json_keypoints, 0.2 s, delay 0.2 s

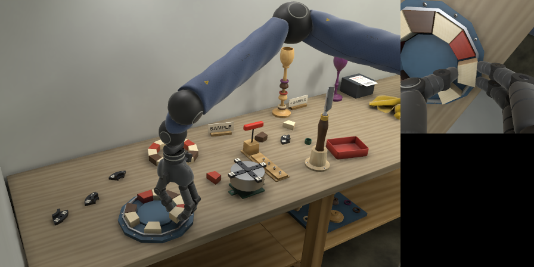R 822 235 888, -1 0 -100, -99 17 1, 29, tips 0 -26 176, 15 25 178, -15 25 178. Base. Camera 359 1131 1717, 34 -80 -49, -92 -39 0
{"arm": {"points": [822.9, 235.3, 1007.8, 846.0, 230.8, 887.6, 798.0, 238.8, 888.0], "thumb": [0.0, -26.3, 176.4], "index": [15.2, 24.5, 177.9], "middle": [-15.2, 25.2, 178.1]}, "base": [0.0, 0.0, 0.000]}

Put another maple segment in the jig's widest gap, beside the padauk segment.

{"arm": {"points": [824.4, 233.5, 990.4, 840.4, 230.2, 870.3, 806.6, 235.9, 870.5], "thumb": [0.0, -19.8, 174.4], "index": [15.2, 18.8, 176.1], "middle": [-15.2, 19.5, 176.7]}}
